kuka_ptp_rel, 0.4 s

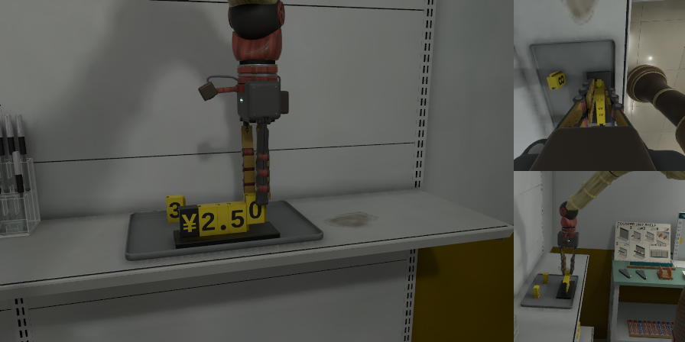R joints 27 39 23 70 0 47 58, 655 -317 82, 0 -1 -100, -100 -9 0, 20. Torso joints 435. Base. Camera 3 -209 255, 97 -15 -21, -16 -99 -1

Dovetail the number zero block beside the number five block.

PTP_REL {A1 0.01, A2 0.33, A3 0.55, A4 0.23, A5 0.11, A6 -1.39, A7 -0.08}
GRIP(34.6)
